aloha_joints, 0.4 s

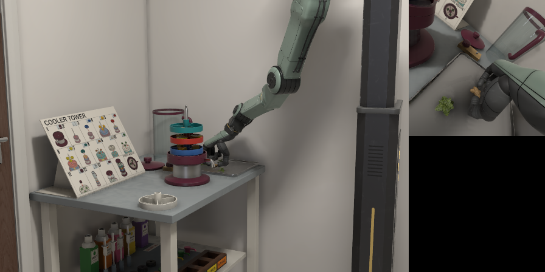R joints 45 24 45 32 -43 -56, 558 -357 5, 0 0 -100, 99 -14 0, 17, tips 22 31 129, 23 82 131, 8 53 89, -14 48 80. Torso joints 832. Camera -238 1842 548, 35 -92 -17, -93 -36 -1
[0.793, 0.415, 0.794, 0.564, -0.751, -0.984, 0.15, 0.022, 0.031, 0.129, 0.023, 0.082, 0.131, 0.008, 0.053, 0.089, -0.014, 0.048, 0.080, 0.832]

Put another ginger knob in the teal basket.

[0.793, 0.413, 0.797, 0.564, -0.752, -0.983, 0.08, 0.022, 0.036, 0.129, 0.024, 0.076, 0.131, 0.008, 0.052, 0.089, -0.014, 0.049, 0.079, 0.832]
